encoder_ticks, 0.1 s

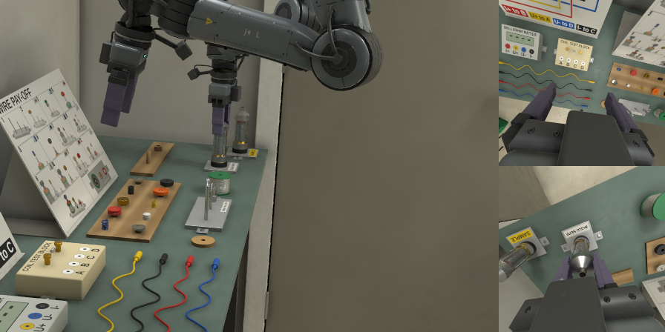R joints 11 -6 39 71 41 -73 101, 371 -453 110, 0 0 -100, -4 100 0, 40. L joints -25 6 -2 130 4 -94 16, 324 261 305, 19 5 -98, 25 -97 0, 94. Torso joints 671. Base. Camera -297 1542 641, 27 -92 -29, -95 -30 6
2174,1985,2487,2860,2510,1218,3199,40,1767,2113,2020,3530,2090,974,2225,94,671,0,0,2048

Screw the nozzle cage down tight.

2174,1985,2486,2861,2511,1218,3198,55,1768,2113,2020,3529,2090,974,2225,94,671,0,0,2048
